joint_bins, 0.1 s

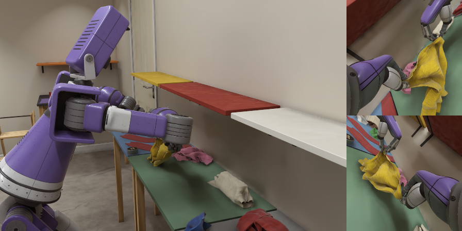R joints 108 22 -96 117 29 -66 63, 473 93 124, 25 2 -97, 71 68 20, 0, tips 15 41 122, 20 55 124, 4 55 124, -13 52 121. L joints 95 91 -85 129 42 -30 37, 465 294 135, 28 0 -96, -88 41 -25, 0, tips 15 -37 126, 22 -49 125, 4 -47 126, -12 -47 122. Torso joints 401. Base. Camera 17 -1287 605, 31 93 -22, 95 -32 -2

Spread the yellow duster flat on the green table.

125 132 128 137 117 117 137 0 128 128 128 128 128 128 128 128 128 128 128 128 127 126 127 134 107 123 146 1 128 128 128 128 128 128 128 128 128 128 128 128 128 128 128 128
